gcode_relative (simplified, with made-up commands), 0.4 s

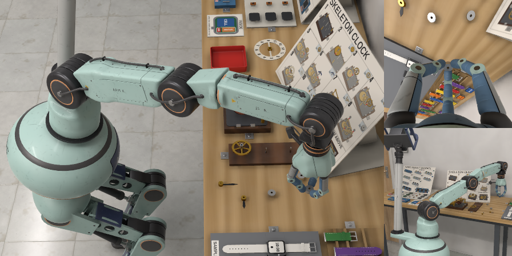R 553 -360 106, 0 0 -100, 100 -1 0, 14, tips 0 -14 147, 13 7 146, -13 8 147. Base. Camera 302 -1231 1315, -2 66 -75, 100 -2 -4

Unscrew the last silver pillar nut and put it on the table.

G91 G1 X1.4 Y-4.9 Z-52.9 A0.1 B0.2 C-25.1 S0.2
